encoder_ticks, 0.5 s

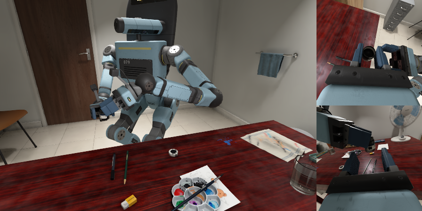R joints 40 -16 -42 66 71 -7 127, 700 253 903, 60 77 20, 79 -62 0, 59. L joints 49 48 -38 97 -109 47 -7, 730 301 939, 70 -55 -45, -62 -79 0, 31. Torso joints 156. Camera 1134 741 1163, -82 -45 -35, -48 88 -1
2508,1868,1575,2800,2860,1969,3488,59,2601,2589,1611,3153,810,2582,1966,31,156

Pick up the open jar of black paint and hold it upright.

2695,1924,1294,2689,2996,2173,3666,52,2601,2589,1611,3154,810,2581,1966,25,157
